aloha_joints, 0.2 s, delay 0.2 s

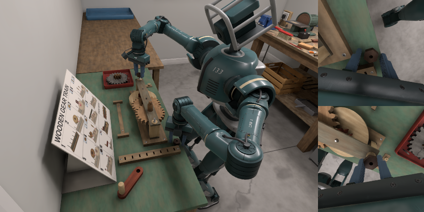R joints 114 53 -100 111 -72 94 -163, 410 -222 144, -1 0 -100, 65 -76 -1, 29. L joints 96 53 -101 135 -92 83 -39, 314 172 16, 0 0 -100, -86 51 0, 45. Torso joints 310. Base. Camera 569 712 694, -22 -74 -63, -97 25 4
[1.670, 0.922, -1.762, 2.358, -1.612, 1.450, -0.675, 0.41, 1.995, 0.924, -1.740, 1.940, -1.264, 1.644, -2.838, 0.27, 0.310, 0.000, 0.000, 0.000]

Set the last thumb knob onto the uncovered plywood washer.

[1.666, 0.922, -1.765, 2.359, -1.618, 1.447, -0.673, 0.41, 1.988, 0.926, -1.742, 1.944, -1.271, 1.636, -2.836, 0.17, 0.310, 0.000, 0.000, 0.000]
